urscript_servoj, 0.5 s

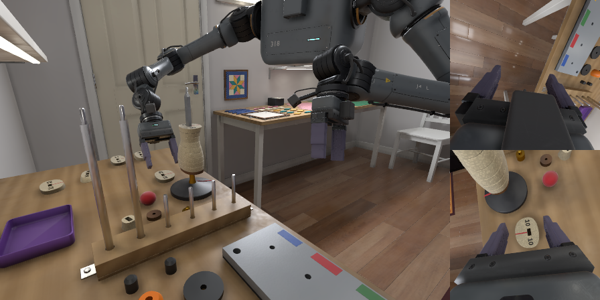R joints 51 54 -72 95 -48 3 -134, 503 -185 58, 18 59 -78, 96 -29 0, 71. L joints 0 43 -43 142 30 -108 111, 329 223 123, 31 18 -93, 95 -10 30, 94. Torso joints 424. Base. Camera 854 386 297, -70 -64 -31, -67 74 -2
servoj([0.8914, 0.9475, -1.2497, 1.6596, -0.8378, 0.0513, -2.3327]) # right
rq_move(62) # right
servoj([-0.0070, 0.7521, -0.7499, 2.4774, 0.5157, -1.8903, 1.9296]) # left
rq_move(0) # left
set_torso([0.424])
set_base([0.000, 0.000, 0.0000])

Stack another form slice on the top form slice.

servoj([0.8480, 0.8994, -1.2813, 1.5666, -0.7819, 0.0564, -2.4019]) # right
rq_move(76) # right
servoj([-0.0077, 0.7527, -0.7491, 2.4777, 0.5164, -1.8901, 1.9285]) # left
set_base([0.000, 0.000, 0.0001])
